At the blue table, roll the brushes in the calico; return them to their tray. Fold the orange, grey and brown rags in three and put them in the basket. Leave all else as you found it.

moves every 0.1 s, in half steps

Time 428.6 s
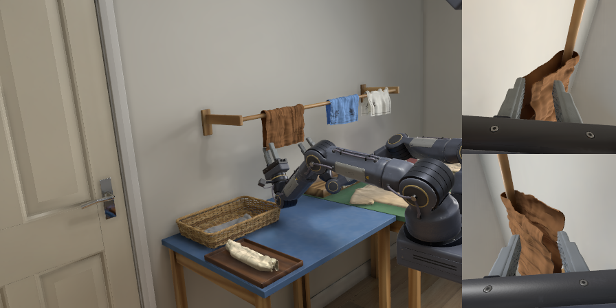C512 R572581686454417531446554565046e665590650 L530577656480416551553447434034e568575572

hold
hold
hold
hold
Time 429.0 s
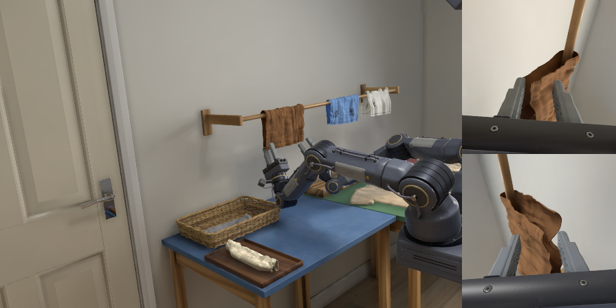C512 R572582686453417531446554565046e665591650 L530577656480416551553447434034e568575572

hold
hold
hold
hold
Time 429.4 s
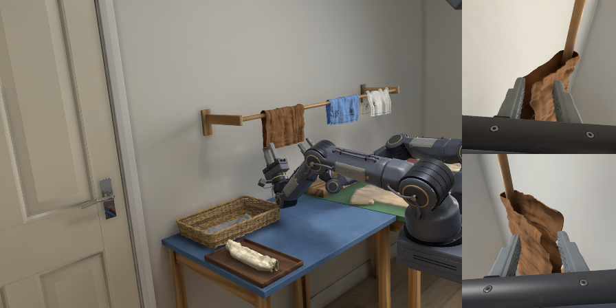C512 R572582686454417531446554565046e665591650 L530577656480416551553447434034e568575572

hold
hold
hold
R500492497
R497486500
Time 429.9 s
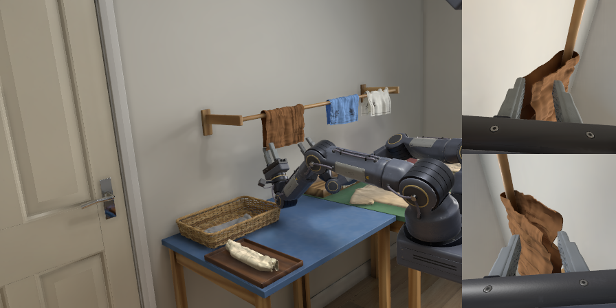C512 R572581686453417531446554565046e665590650 L530577656480416551553447434034e568575572

R494480500
R494480500
R494482500
R497486500
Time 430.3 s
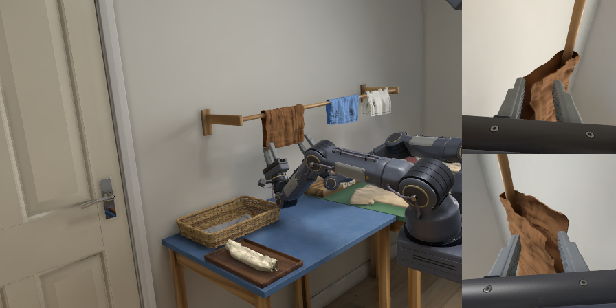C512 R570577687454417531446554565046e664589650 L530577656480416551553447434034e568575572

R500490500
hold
hold
hold
R501498499501500501495 L503498497500500500495
